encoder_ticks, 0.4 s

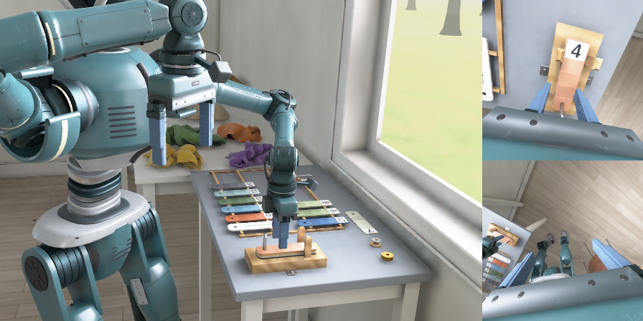R joints 130 45 -100 109 -58 98 -116, 377 -179 412, 0 0 -100, 0 -100 0, 110. L joints 57 59 -82 121 -115 81 107, 355 229 64, 1 0 -100, 70 -72 1, 46. Torso joints 466. Base. Camera 869 -810 668, -49 81 -33, 85 53 3
3524,2565,905,3292,1389,3165,724,110,2698,2716,1113,3419,734,2966,3264,46,466,0,0,2048

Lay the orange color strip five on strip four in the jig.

3524,2566,905,3292,1389,3165,724,110,2645,2915,1093,3560,704,2890,3236,46,466,0,0,2048
